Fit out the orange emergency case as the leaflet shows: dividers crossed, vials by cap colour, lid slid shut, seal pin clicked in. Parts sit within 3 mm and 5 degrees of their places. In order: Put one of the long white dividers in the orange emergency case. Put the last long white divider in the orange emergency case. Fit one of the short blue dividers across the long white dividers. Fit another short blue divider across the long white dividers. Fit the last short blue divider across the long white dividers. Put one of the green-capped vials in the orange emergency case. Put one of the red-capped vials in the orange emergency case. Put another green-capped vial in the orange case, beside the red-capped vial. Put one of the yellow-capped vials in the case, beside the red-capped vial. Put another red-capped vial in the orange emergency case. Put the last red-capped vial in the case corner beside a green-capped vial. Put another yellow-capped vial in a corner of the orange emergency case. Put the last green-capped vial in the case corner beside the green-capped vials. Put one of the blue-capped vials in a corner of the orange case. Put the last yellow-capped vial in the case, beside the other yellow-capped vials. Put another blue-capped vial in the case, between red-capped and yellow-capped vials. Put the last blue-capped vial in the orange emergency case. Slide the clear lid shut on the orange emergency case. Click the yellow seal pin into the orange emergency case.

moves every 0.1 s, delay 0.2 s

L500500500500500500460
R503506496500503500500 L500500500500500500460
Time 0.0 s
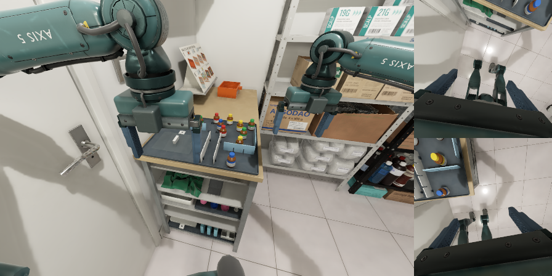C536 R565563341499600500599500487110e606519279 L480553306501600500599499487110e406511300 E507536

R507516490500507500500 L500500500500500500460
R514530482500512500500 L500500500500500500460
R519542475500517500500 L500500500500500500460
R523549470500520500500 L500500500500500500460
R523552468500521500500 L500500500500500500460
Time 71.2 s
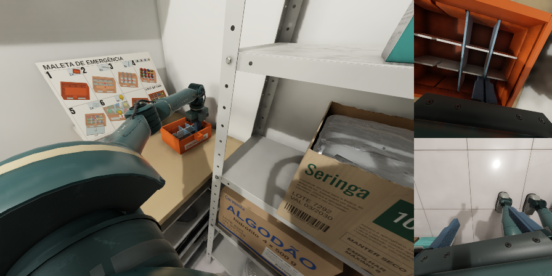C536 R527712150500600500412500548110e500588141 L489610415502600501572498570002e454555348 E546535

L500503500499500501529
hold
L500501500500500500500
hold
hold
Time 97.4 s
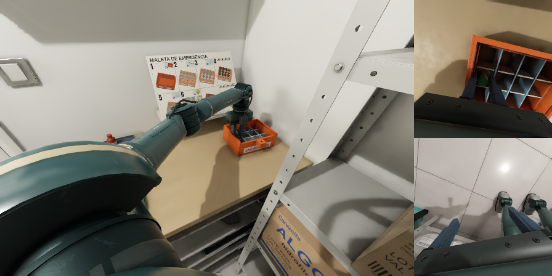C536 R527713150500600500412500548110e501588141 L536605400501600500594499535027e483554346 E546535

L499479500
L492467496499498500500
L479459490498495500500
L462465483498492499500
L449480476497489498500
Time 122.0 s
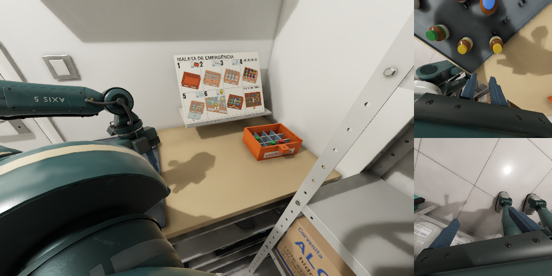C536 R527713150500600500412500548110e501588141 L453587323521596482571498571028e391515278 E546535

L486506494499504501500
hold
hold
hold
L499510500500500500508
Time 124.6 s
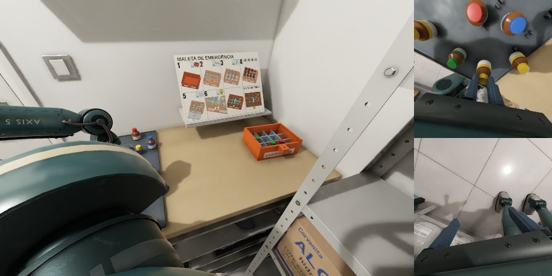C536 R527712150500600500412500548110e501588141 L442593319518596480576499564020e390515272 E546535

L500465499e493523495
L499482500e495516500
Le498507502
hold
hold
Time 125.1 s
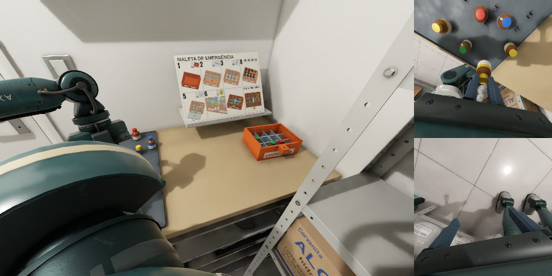C536 R527713150500600500412500548110e501588141 L442577318519596479576499564020e388522268 E546535

hold
B500500492
B500500477
B500500460
B500500446
B500500436
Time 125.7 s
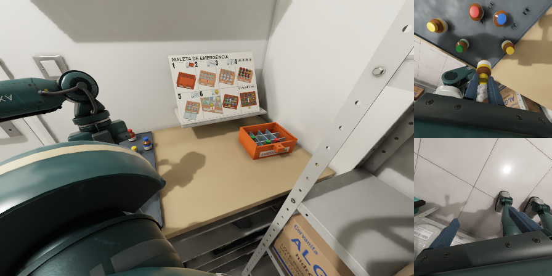C536 R527713150500600500412500548110e501588141 L442578318519596479576499564020e388523269 E546535

B500500430
B500500429
B500500432
B500500439
B500500449
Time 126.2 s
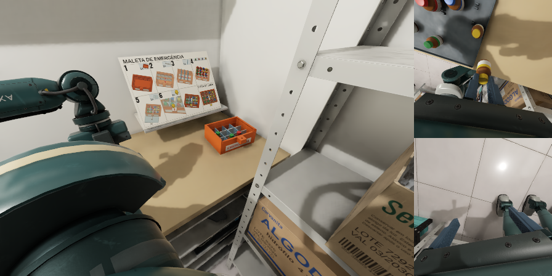C536 R527713150500600500412500548110e501588141 L442578318518596479576499564020e388522269 E546535

B500500463
B500500480
hold
hold
hold
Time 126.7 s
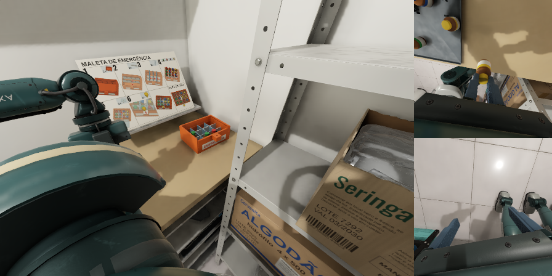C536 R527713150500600500412500548110e501588141 L442578318518596479576499564020e388522269 E546535

hold
hold
L506500510500495500500
L514500522500490500500
L523500537500485500500
L528500547500480500500
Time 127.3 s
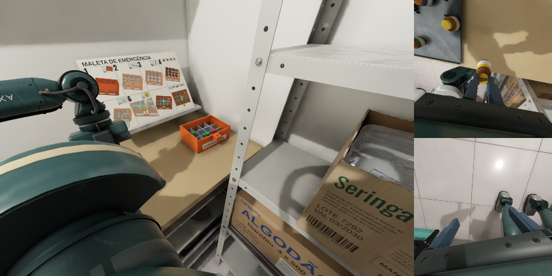C536 R527713150500600500412500548110e501588141 L445578322520596481572499570020e388522274 E546535

L532501553500477500500
L534501556500476500500
L534500557501475500500
L534500557501475500500
L534500557501475500500
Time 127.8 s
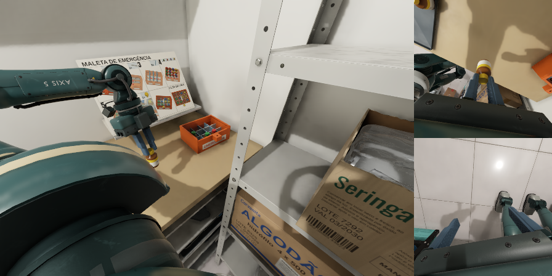C536 R527713150500600500412500548110e501588141 L460578346525596487543500590020e395522302 E546535

L534500558501475500500
L534500558501475500500
L534500558501475500500
L534500558501475500500
L533499558501475500500e553547541
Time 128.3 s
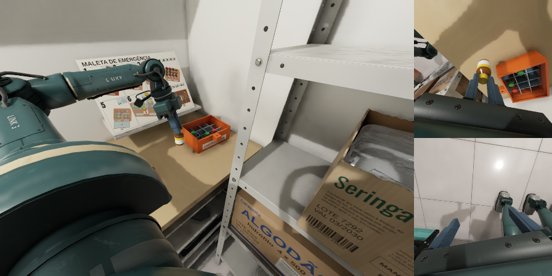C536 R527713150500600500412500548110e501588141 L479578379528596500496501600020e410538328 E546535

L533499558501475500500
L533498557502475500500
L532501555502476500500
L528503550502478501500
L520509536502484501500
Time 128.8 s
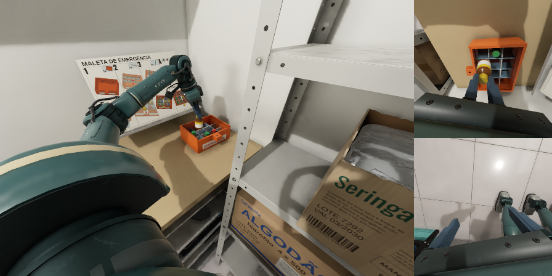C536 R527712150500600500412500548110e500588141 L497578408526596512453502588020e440554345 E546535

L511514521502491501500
L503511510501496500500
L500504504
hold
hold
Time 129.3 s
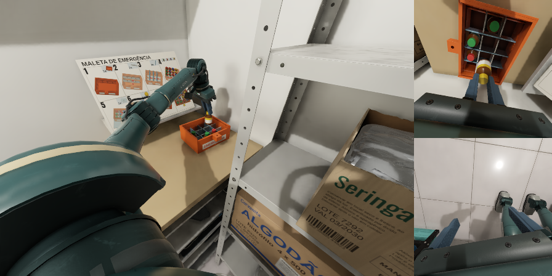C536 R527712150500600500412500548110e501588141 L503583418523596517440501580020e453553348 E546535

hold
hold
L500509500
L500520500501500500500
L500529500
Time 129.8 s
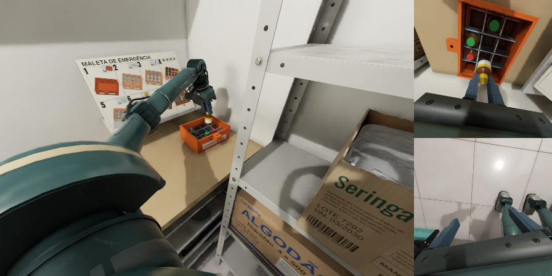C536 R527712150500600500412500548110e500588141 L503584419523596517440501580020e452554348 E546535

L500531500
L500529500
L499526500
L499522500
L500517500
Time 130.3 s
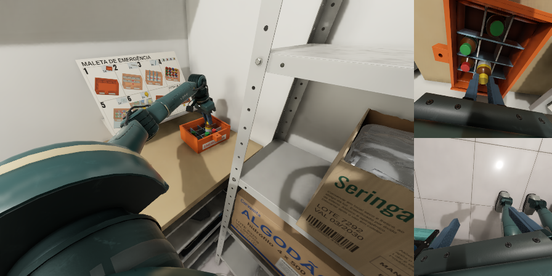C536 R527712150500600500412500548110e500588141 L503599418523596518440500580020e450560347 E546535

L500509500
hold
hold
L500501500499500500510
L500501500499500500508
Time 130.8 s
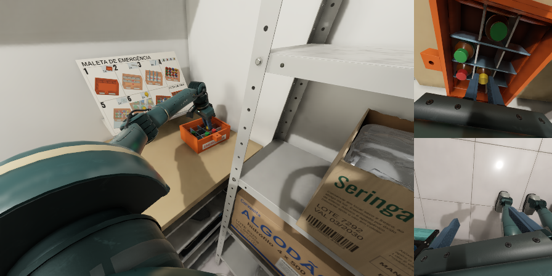C536 R527712150500600500412500548110e501588141 L503603419523596518440500580020e450561346 E546535

L500500500500500500500
hold
L500492499
L501479498
L504467489500501500500
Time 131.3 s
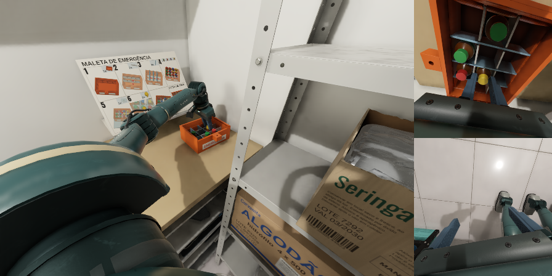C536 R527712150500600500412500548110e501588141 L503602418523596517440500580028e450561346 E546535

L510460473500504500500
L512468456500506501500
L508483443499509502500
L492497440498511503500
L469501446497513504500
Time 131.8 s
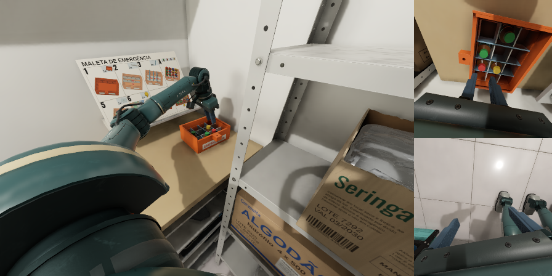C536 R527712150500600500412500548110e500588141 L506587402523596516446499584028e441558345 E546535

L450501456496514505500
L441501465496513505500
L437501471496513506500
L435501474497513506500
L434500475497512506500
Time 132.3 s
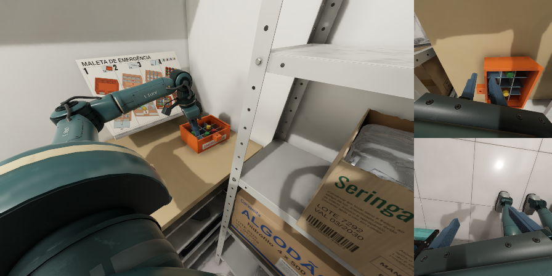C536 R527712150500600500412500548110e501588141 L479587379516598507470499595028e413542331 E546535

L433500476497512507500
L434500476498512507500e479462457
L435500477498512506500
L435500477499512506500
L435500477499512507500
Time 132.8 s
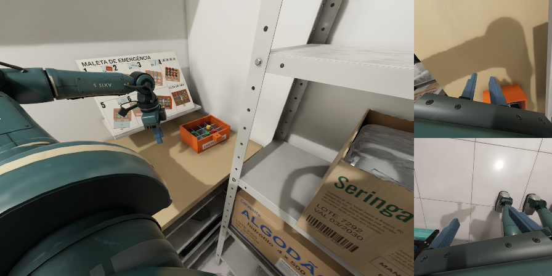C536 R527713150500600500412500548110e501588141 L444588367506600502491499600028e399519309 E546535

L435499477500512507500
L435499479500512507500e492491461
L434500481500512507500
L433500485500512507500
L432499490501512507500
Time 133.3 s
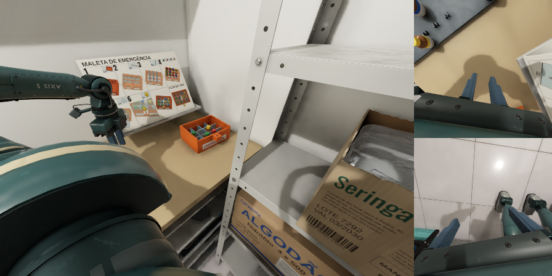C536 R527712150500600500412500548110e501588141 L410587356494600502513498599028e394511287 E546535

L432499494501513506500
L432500499501513506500
L432500504501513506500
L433499508502512506500e493517502
L433499511502512506500
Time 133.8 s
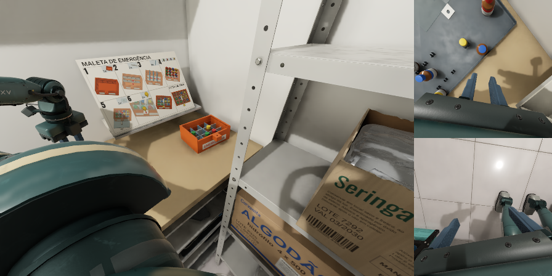C536 R527712150500600500412500548110e500588141 L377587355486599507533499594028e392513279 E546535

L434500513503512506500
L435500513503512506500
L445502512503510505500
L460506509502507504500
L477506506501505503500
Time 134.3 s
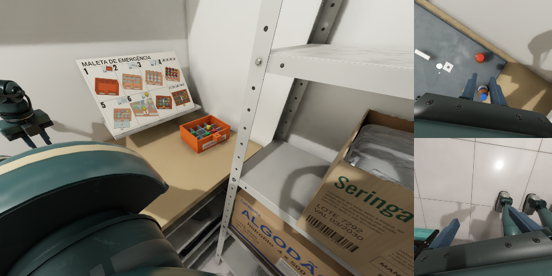C536 R527713150500600500412500548110e501588141 L342588360479596515552498585028e389524286 E546535

L491503504
hold
hold
hold
L500510501500500500509
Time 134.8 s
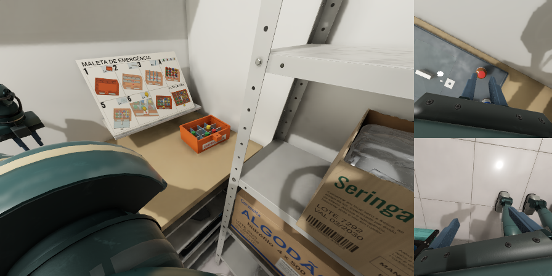C536 R527713150500600500412500548110e501588141 L338589362477596516555499583028e389527289 E546535

L499520501
L500525501
L500524500
L500522500
L500518500
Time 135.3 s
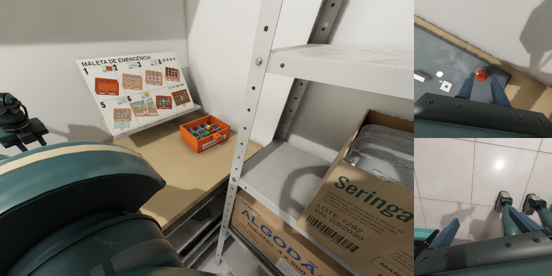C536 R527713150500600500412500548110e501588141 L338600362477596516555499583037e388531290 E546535

L500511500
hold
L500500500
hold
L500500500500500500463
L500500500
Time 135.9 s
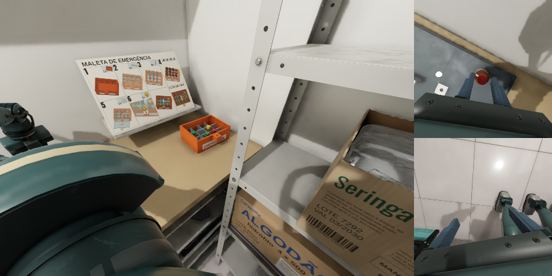C536 R527713150500600500412500548110e501588141 L338604362477596516555499583037e388533291 E546535

hold
hold
hold
hold
L500497500
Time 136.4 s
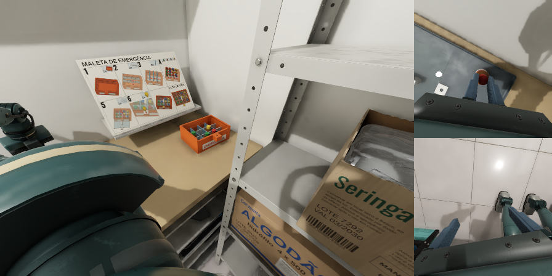C536 R527713150500600500412500548110e501588141 L338604362477596516555499583020e388533291 E546535

L500486500
L500472500e500492495
L503455499e501484492
L509446497
L526452493500501499500
L544465489500502499500
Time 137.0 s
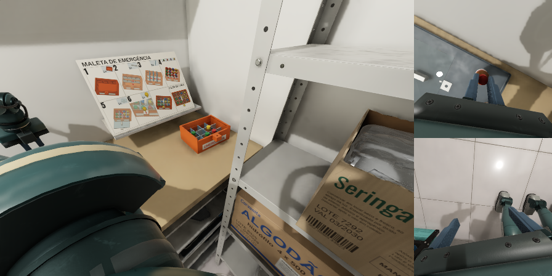C536 R527713150500600500412500548110e501588141 L339590362477596516555499583020e389526287 E546535

L557482486500503500500
L564494486500504500500
L566501490500504499500
L566502495500504498500
L566501503500504499500e505490500
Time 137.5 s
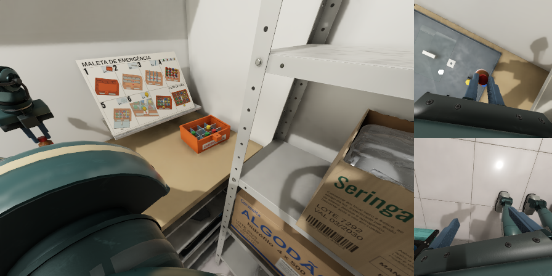C536 R527713150500600500412500548110e501588141 L368577356477596518560499580020e392512273 E546535

L566501511500504499500e504492512
L564502519500504499500e504494526
L561502526500504499500e504497535
L558501532500504499500e505502544
L555500536500504499500
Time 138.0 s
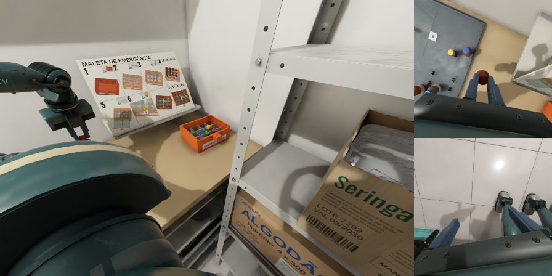C536 R527713150500600500412500548110e501588141 L401577362479596519565499576020e394508281 E546535

L554501538500504500500
L553501539500504500500
L554501539501504500500
L553500539501504500500
L549500536501504500500
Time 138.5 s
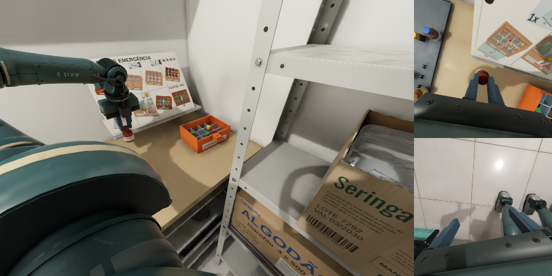C536 R527713150500600500412500548110e501588141 L430577381481596520570499571020e401513308 E546535

L546500533501504499500e520548546
L540499529501504499500e522561542
L531499523e527572536
L524500519501501500500e532568529
L523500517501501500500
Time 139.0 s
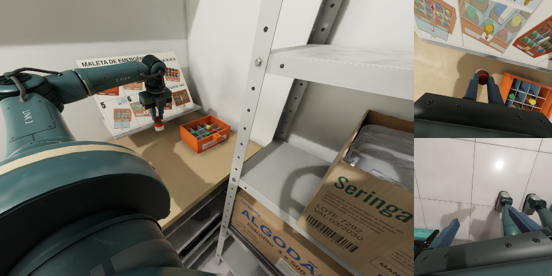C536 R527713150500600500412500548110e501588141 L452577397483596521575498567020e412541331 E546535

L527498519501502501500
L537499527501503501500
L548499534501504500500e559506526
L554501537501505500500e558490523
L550502536501505500500e553481517
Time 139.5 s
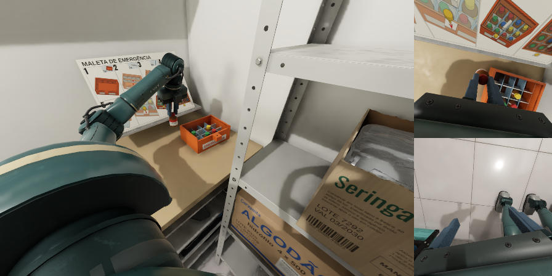C536 R527712150500600500412500548110e501588141 L469578409484597521577499564020e437558344 E546535

L536509527
L521514517
L508512508502501500500
L502505503
hold
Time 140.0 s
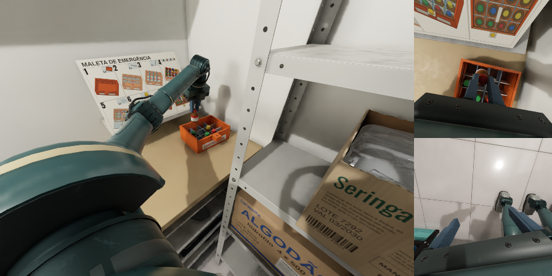C536 R527713150500600500412500548110e501588141 L486582421485596522580499561020e456553348 E546535

hold
L500510500
L500521500499500500500
L500529500
L500531500
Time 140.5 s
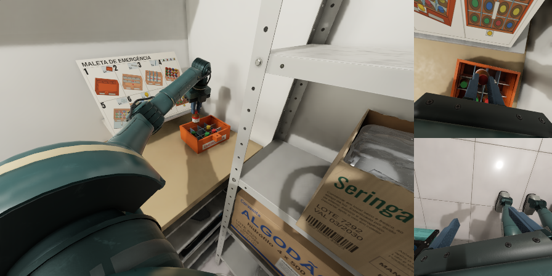C536 R527713150500600500412500548110e501588141 L486587421485596523580498560020e455555348 E546535

L500530500
L500527500
L500523500
L500518499
L500509500
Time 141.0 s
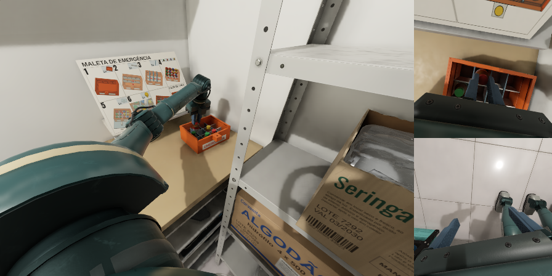C536 R527713150500600500412500548110e501588141 L486601421485596522580499560020e453561347 E546535

L500503500
hold
hold
L500501500500500500510
L500501500500500500508
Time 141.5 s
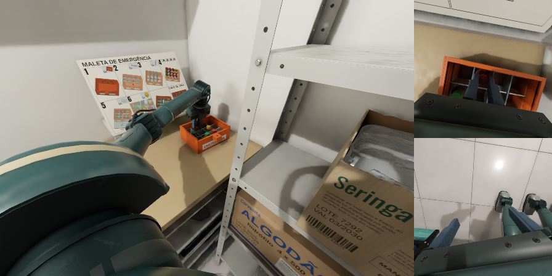C536 R527713150500600500412500548110e501588141 L486604421485596522580499560020e453562347 E546535

hold
hold
L500493500
L499481500
L495468492500499500500
